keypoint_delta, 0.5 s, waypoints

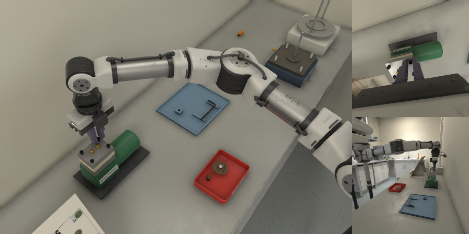R -198 720 556, 1 100 0, 63 -1 78, 14. Base. Camera 866, 2 75 66, 100 -3 0

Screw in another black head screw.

R501499499538500498460501503 B500500500
